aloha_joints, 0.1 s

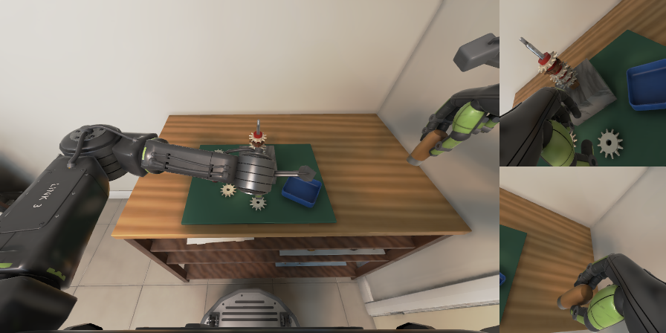R joints 132 82 -97 129 -98 100 -114, 370 -360 1110, 0 1 -100, 91 -41 0, 19, tips 14 28 124, 24 65 126, 6 60 124, -10 43 56, -22 42 51. L joints 83 15 -92 117 44 -97 101, 416 -28 906, 3 -1 -100, -100 0 -3, 22, tips 17 -22 107, 17 -73 109, 6 -43 74, -10 -40 66, -22 -39 59. Torso joints 383. Base. Head 0 49. Camera 100 -3 1350, 66 0 -75, 0 -100 0
[1.453, 0.258, -1.613, 2.049, 0.768, -1.690, 1.760, 0.22, 0.017, -0.022, 0.107, 0.017, -0.073, 0.109, 0.006, -0.043, 0.074, -0.010, -0.040, 0.066, -0.022, -0.039, 0.059, 2.311, 1.430, -1.688, 2.248, -1.714, 1.744, -1.994, 0.20, 0.014, 0.028, 0.124, 0.024, 0.065, 0.126, 0.006, 0.060, 0.124, -0.010, 0.043, 0.056, -0.022, 0.042, 0.051, 0.383, 0.000, 0.000, 0.000, -0.002, 0.849]

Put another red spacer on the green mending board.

[1.518, 0.289, -1.489, 2.045, 0.882, -1.703, 1.697, 0.20, 0.017, -0.022, 0.106, 0.017, -0.069, 0.108, 0.006, -0.043, 0.075, -0.010, -0.040, 0.067, -0.021, -0.039, 0.060, 2.310, 1.429, -1.688, 2.248, -1.714, 1.744, -1.993, 0.04, 0.018, 0.050, 0.117, 0.021, 0.048, 0.120, 0.005, 0.054, 0.121, -0.010, 0.043, 0.056, -0.022, 0.042, 0.050, 0.383, 0.000, 0.000, 0.000, 0.000, 0.847]
